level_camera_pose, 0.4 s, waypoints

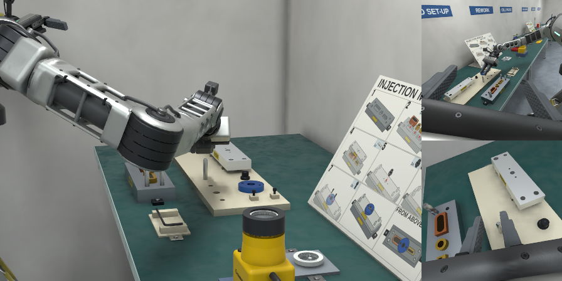R -21 379 1486, -4 57 82, 100 0 5, 28. L -411 152 1714, 75 7 -65, -63 35 -69, 110. Base. Camera 471, 0 24 97, 100 0 0
R495595621496557582600500505028 L397538678575507435437535431110 B500500500

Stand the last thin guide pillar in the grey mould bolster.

R497596623497558582600500503028
